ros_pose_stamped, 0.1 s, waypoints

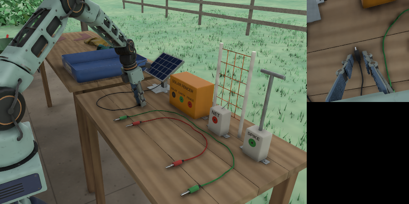R 591 306 889, 25 1 -97, 6 -100 0, 31. Base. Camera 90 -678 1415, 45 78 -44, 86 -50 0
pose: {position: {x: 0.5910, y: 0.3059, z: 0.8886}, orientation: {x: -0.991, y: -0.028, z: -0.128, w: 0.003}}
gripper: {position: 0.0307}
base: {forward: 0.0000, left: 0.0000, turn_left: 0.000}

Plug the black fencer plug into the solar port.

pose: {position: {x: 0.5901, y: 0.3064, z: 0.8836}, orientation: {x: -0.991, y: -0.029, z: -0.128, w: 0.003}}
base: {forward: 0.0005, left: 0.0004, turn_left: 0.001}
